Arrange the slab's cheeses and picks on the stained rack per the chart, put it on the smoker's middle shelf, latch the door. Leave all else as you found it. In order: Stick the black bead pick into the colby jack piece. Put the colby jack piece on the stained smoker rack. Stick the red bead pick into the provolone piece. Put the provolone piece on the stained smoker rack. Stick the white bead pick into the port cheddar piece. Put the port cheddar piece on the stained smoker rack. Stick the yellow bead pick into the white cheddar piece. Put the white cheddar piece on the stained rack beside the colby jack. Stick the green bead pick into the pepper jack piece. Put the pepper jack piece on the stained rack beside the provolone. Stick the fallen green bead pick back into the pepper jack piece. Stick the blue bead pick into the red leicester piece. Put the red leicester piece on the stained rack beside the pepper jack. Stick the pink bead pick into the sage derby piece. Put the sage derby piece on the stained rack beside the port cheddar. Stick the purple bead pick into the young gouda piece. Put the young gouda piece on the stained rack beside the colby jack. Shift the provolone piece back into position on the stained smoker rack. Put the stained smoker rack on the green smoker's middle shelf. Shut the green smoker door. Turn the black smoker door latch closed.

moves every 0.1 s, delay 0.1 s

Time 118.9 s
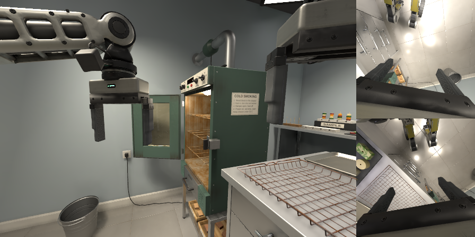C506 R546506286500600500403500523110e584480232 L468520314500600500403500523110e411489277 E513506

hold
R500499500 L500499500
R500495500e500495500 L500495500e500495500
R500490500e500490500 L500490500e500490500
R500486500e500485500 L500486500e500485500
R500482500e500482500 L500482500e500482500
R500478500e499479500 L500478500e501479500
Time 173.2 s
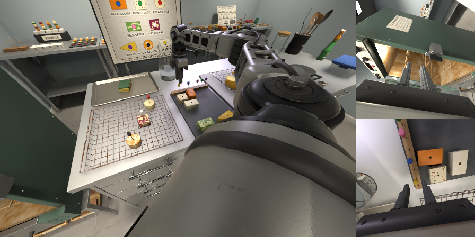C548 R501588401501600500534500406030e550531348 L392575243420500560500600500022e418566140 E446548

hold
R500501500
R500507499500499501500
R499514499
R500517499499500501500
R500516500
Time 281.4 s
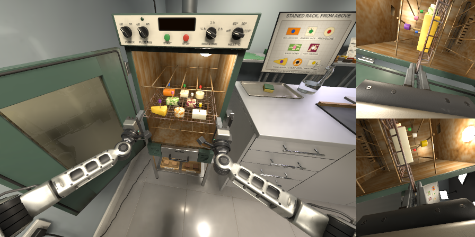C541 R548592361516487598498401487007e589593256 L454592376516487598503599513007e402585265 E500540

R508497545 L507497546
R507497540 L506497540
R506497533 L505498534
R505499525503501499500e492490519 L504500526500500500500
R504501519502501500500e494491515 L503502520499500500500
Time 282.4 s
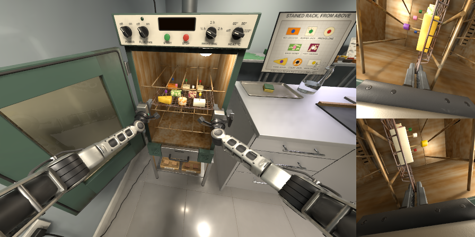C540 R552595391516492598499400492007e579587275 L458595406516493598501600507007e424578288 E500540

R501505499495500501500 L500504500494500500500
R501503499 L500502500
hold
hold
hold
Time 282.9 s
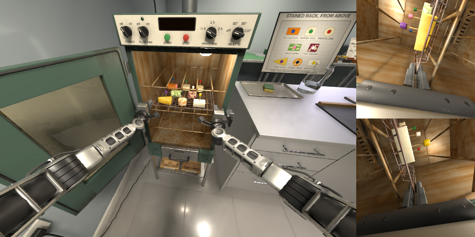C540 R552596391516497599499400497007e579587275 L458597406516500599500600500007e423578287 E500540

R501503503490500501515 L499502503494500501515
R502504505487500502500 L500503506491500502500
R501503504492499502500
R499501501 L501503501
R498500492 L499502492
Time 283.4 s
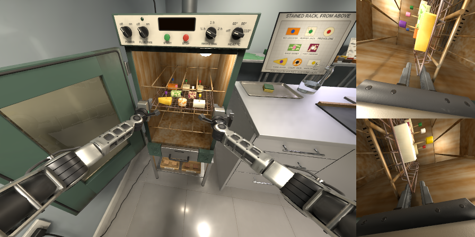C540 R553598392516508598501400508022e580585276 L458597407516508598498600492022e423577288 E500540

R497499483 L497500482
R496499473 L495500472
R495500465 L495500464
R494500456501500500500 L493500454501500500500
R493499451502500500500 L490499446502500499500
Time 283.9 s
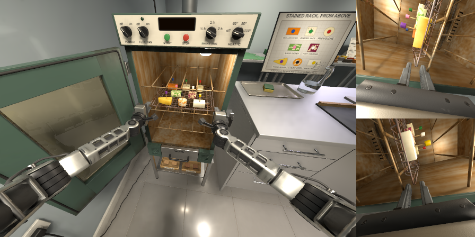C540 R551597381515509598502400509022e585588269 L457598396516509598498600492022e412579281 E500540

R496499452503501501500e516506470 L484500441503500499500
R500500457504501505518 L477502440503500499500
R502501467504501514500 L471504441503501500500
R503501475504501522500 L468504443503501500500
R505501478505501526500 L466505443
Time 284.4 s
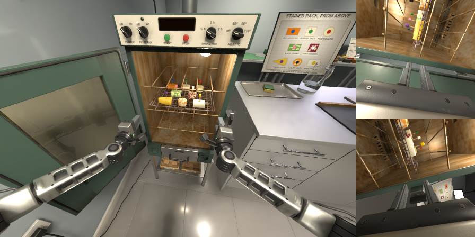C540 R549598358516505599511401504040e592592253 L446599366516505599499600495022e392580258 E500540

R506502476505501526500 L466506443503500499500e468471459
R507502474505501526500 L466505443
R508502473505501527500 L466505443503501500500
R508502473505501527500 L466506443
R507502473505501526500e507497473 L466506443502501499500
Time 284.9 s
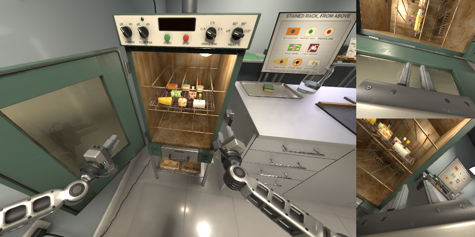C540 R553599345515504599556418495040e594594238 L428602335517502599500600498022e375564237 E500540

R507502473505501526500 L466506443502500499500
R508501473505501527500 L466506443503500500500
R508502472505501527500 L466506443503501500500
R508502472505501527500 L466506443
R507502473505501527500 L465506443502501499500
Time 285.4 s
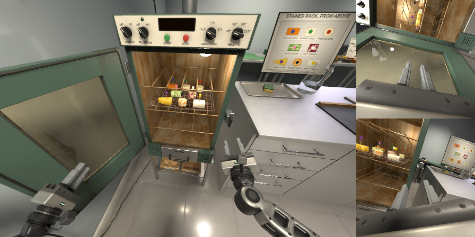C540 R557600330515502599588455488040e598592223 L410605305518499598500600501022e369544232 E500540

R507502474505501526500 L462507445
R506502477504501522500e506490482 L455511453
R505501482504501517500 L448514464498499500500
R503501491502500510500 L442518481495498501500
L440519498493498501500
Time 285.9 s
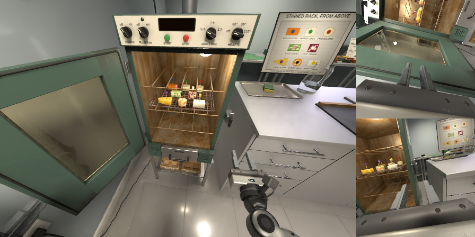C540 R560601317516500599599497484040e600587211 L388610279518498598500600502022e368539231 E500540

L451515516492498501500
R500500500 L467510531492499501500
L486503541493501501500
L500499542495502501500
L505497534496501501500
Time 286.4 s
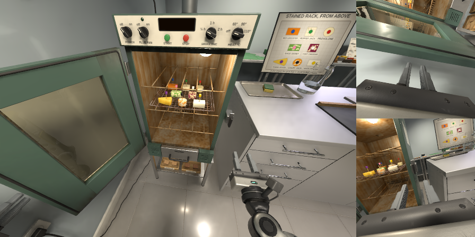C540 R560601316515500599599500485040e601586211 L367616289516511598498599489022e368538232 E500540

L505497523497501500500
L503498512
hold
hold
hold
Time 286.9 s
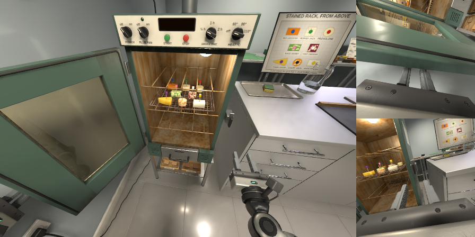C540 R560601316515500599599500485040e601586211 L369615300518515597497599485022e368536233 E500540

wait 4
L505500498500501500500
L511500496500502500500
L516500494500503501500
L520500492500504501500
L527500488500507500500
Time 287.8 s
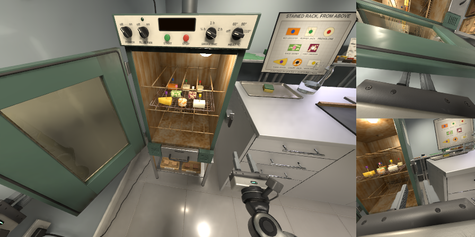C540 R560601316515500599599500485040e601586211 L374615298521516596496599485022e368535234 E500540

L534499485500512500500
L546498480501519500500
L558497477501525499500
L568498476501529499500
L573498478501531499500
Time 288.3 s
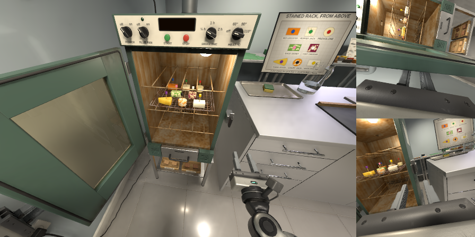C540 R560601316515500599599500485040e601586211 L398614288551514585492599488022e368534234 E500540

L574500483502531497500
L574501488503531496500
L574503494504531494500
L572504500504531493500
L570505506503531492500
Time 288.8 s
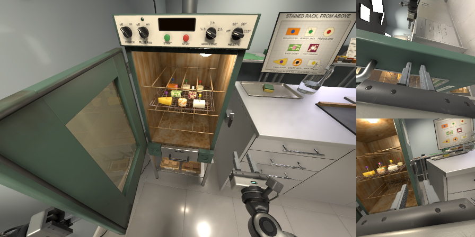C540 R560601316515500599599500485040e601586211 L437615280589505545496600498022e369544232 E500540

L568505511502530492500
L567505515502526492500e528558531
L566504519501520493500
L565502523501512494500
L564500526500505495500
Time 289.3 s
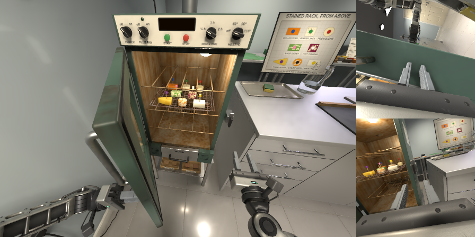C540 R560601316515500599599500485040e601586211 L473617287599490500510599500022e381574242 E500540

L562499531500499496500
L560499536500495497500
L556500541500493497500
L553500544500492497500
L551499549500490499500
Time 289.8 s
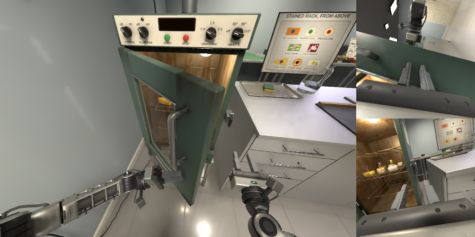C540 R560601316515500599599500485040e601586211 L505617305598482504518598501022e404590257 E500540

L548497552500489501500
L543497554499487504500
L539497555499485506500
L533497556498484506500
L528497555498484506500
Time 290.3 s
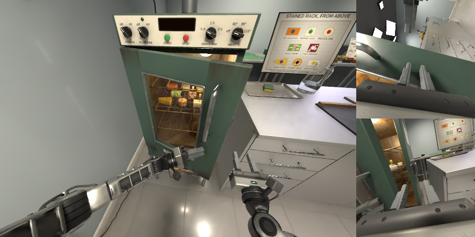C540 R560600316515500599599500485040e601586211 L530615333596486526513599504022e429595270 E500540

L522498551498486506500
L518498547498487506500
L513498543497488505500
L510499537497490504500
L506499531498492503500
